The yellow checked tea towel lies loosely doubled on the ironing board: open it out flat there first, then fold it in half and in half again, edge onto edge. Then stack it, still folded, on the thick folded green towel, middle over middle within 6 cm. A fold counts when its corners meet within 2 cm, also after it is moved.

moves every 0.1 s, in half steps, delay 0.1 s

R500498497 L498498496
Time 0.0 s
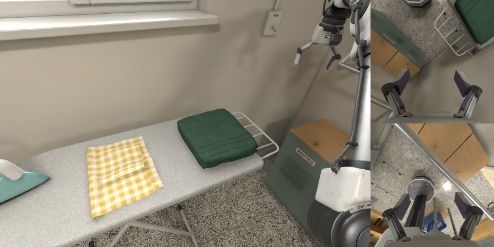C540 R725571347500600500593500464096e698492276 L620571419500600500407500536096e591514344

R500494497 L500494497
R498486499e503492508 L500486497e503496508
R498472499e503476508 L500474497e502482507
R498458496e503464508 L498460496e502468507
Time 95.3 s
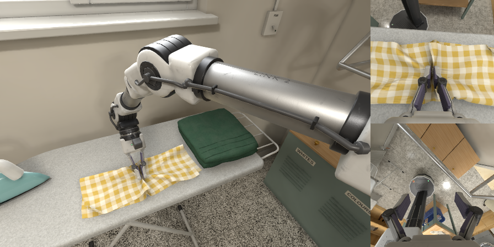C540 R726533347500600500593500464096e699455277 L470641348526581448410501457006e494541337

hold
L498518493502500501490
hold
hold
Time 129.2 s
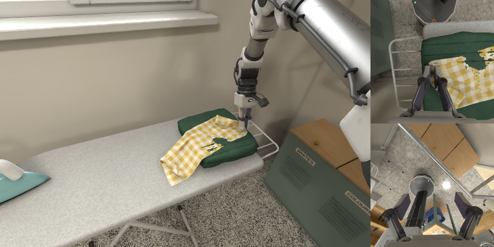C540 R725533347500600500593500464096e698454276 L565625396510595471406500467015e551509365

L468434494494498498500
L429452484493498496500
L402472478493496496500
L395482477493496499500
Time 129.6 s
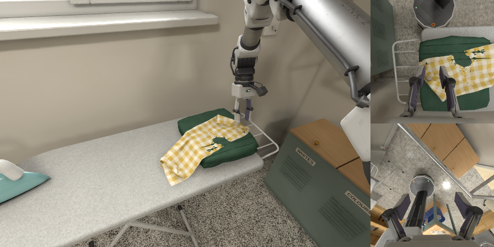C540 R726533347500600500593500464096e698454276 L559614395512594468406500466034e542503361

L391486476493498499500
L392486475493498499500
L395490472493498499500
L394492469493498499500
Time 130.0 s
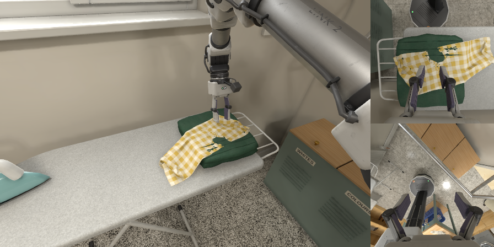C540 R725533347500600500593500464096e699454276 L537611391515592464407501463034e522505354

L397496463493498499500
L396502458493498499500
L398506456493498502500
L399506455493498502500
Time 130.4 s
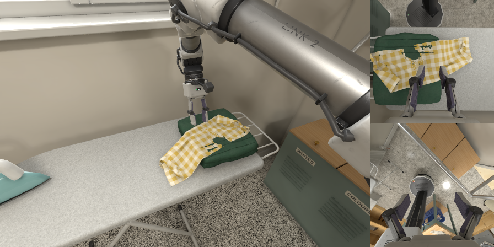C540 R725533347500600500593500464096e699454276 L516611384518590461408502462034e506511345

L399506455493498499500
L400506453493498499500
L399506452493498499500
L405506454493498499500
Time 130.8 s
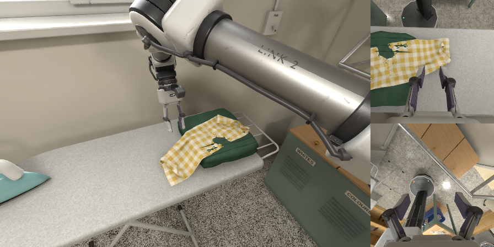C540 R725533347500600500593500464096e699454276 L495613376520588457409501460034e494519335

L438502467
hold
hold
hold
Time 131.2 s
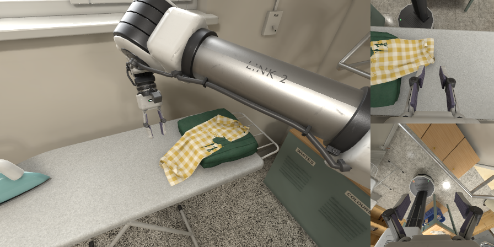C540 R725533347500600500593500464096e699454276 L482614371522587455409501459034e490524331

hold
hold
L498496493
L498496493
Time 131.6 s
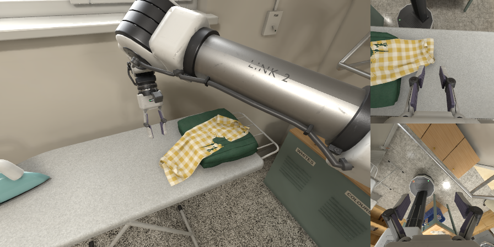C540 R725533347500600500593500464096e699454276 L482614371521587455409500459034e490524331

hold
hold
hold
L508514488502514501488
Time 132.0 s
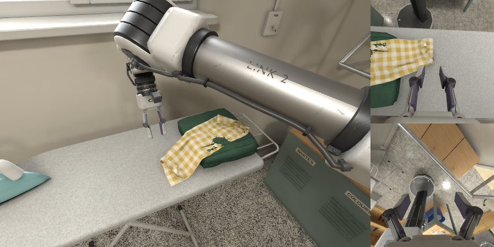C540 R725533347500600500593500464096e699454276 L482614370521587455409500459034e489524330

L511534481504530501500
L513544479507536501500
L513544479507536501500
L513542479507536501500
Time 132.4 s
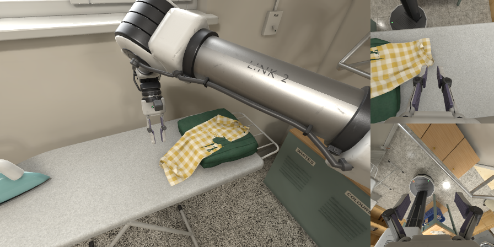C540 R725533347500600500593500464096e699454276 L483620368513588454403501474022e490525331

L513542479507536501500
L511540481507534501500
L512540484506532502500
L509538487504522501500
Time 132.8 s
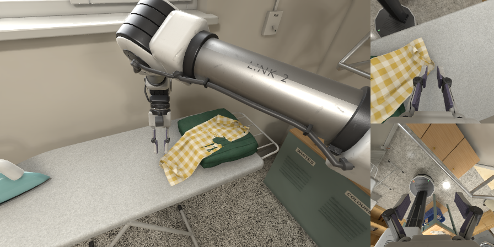C540 R725533347500600500593500464096e699454276 L486630365501590456400501499022e490526331

L506536490503512500500
L502536494
L501532496
L501518498
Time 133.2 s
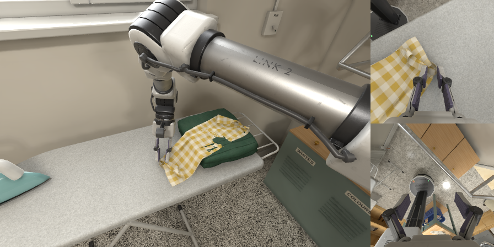C540 R725533347500600500593500464096e699454276 L487638363496590457401500510022e494527337

hold
hold
L501498496
hold
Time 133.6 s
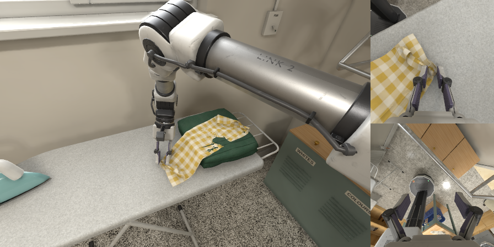C540 R725533347500600500593500464096e699454276 L487641363496590458401500510022e497528340

hold
hold
L500500497
hold
hold
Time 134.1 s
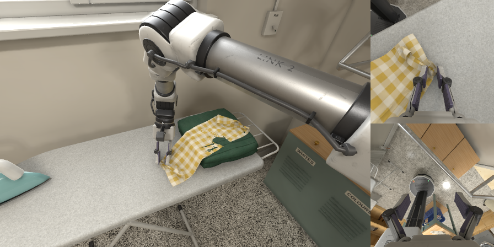C540 R725533347500600500593500464096e699454276 L487641363496591458401500510022e497528340

hold
L501500496502500501490
L501500496502500501490
L500500497500500500490
L500500497500500500494
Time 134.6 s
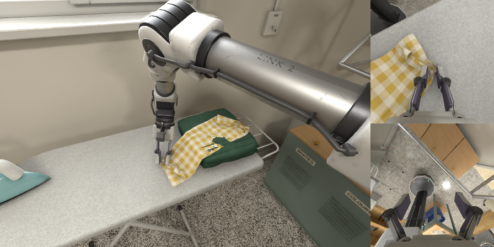C540 R725533347500600500593500464096e699454277 L487641363496591458401500510013e497528340

L500500497500500503494
hold
hold
hold
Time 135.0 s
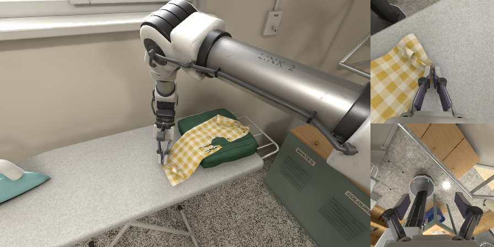C540 R725533347500600500593500464096e699454277 L487641363495591458401500510006e497528340

L498500496500500500490
hold
hold
hold
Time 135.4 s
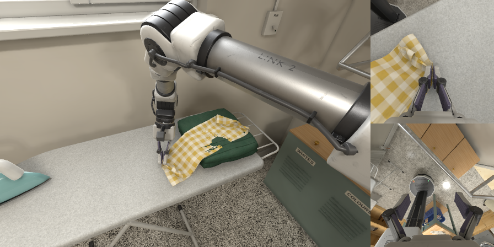C540 R725533347500600500593500464096e699454276 L487641363495590458401500511004e497528340

L492478503504500498500
L481458513508502499500
L463452518511502499500
L448456521511502499500
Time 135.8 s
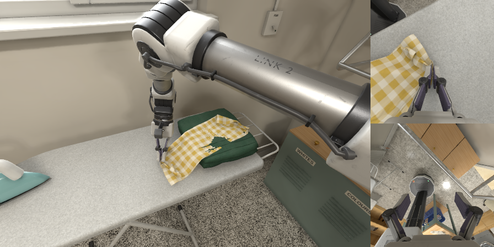C540 R725533348500600500593500464096e699454276 L485637365496592460401500511003e493527336

L436464521511504499500
L430474519511504499500
L424486514513504501500
L423496507513504501500
